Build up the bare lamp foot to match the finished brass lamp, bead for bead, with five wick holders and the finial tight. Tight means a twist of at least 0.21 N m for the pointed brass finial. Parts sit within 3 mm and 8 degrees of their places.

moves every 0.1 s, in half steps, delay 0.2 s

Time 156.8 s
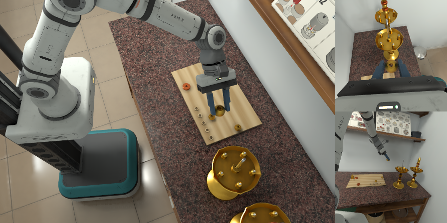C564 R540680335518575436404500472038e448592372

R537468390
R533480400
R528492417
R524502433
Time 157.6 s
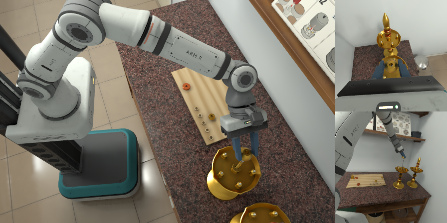C564 R552673298518575436404500472038e456598355

hold
hold
hold
hold
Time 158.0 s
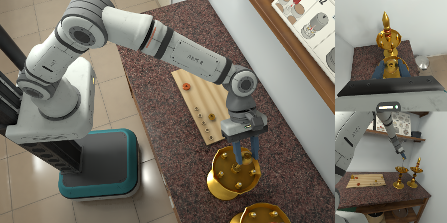C564 R552675297519574436404500472038e457600354

hold
R501502501
R501506501
R500510500
R499512499
R499510499
R500508500
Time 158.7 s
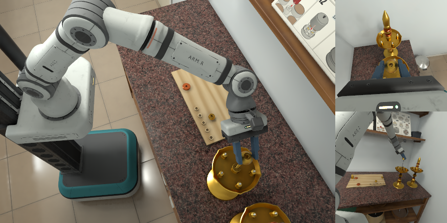C564 R552676297519574436404500472038e457600354

hold
R500502500
hold
hold
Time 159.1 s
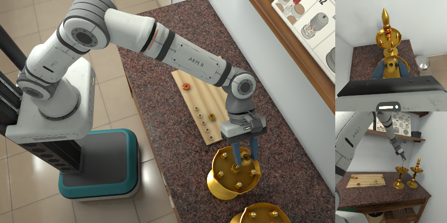C564 R552678297518574436404500472038e458601354

R500510500
R499524501
R500548500
R500564500
R500576500
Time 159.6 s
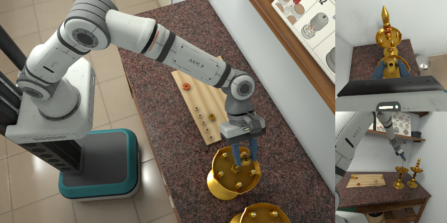C564 R552680297519574436404500472038e458601354

R500578500
R499566501
R499546501
R499526501
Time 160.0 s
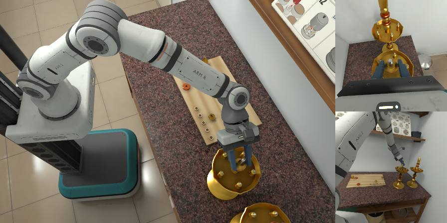C564 R552695297518574436404500472038e463606353

R500512500
hold
hold
R500502500500500500511
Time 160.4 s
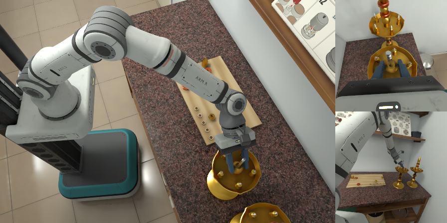C564 R552702297519574436404500472038e466609352

hold
hold
hold
hold
hold
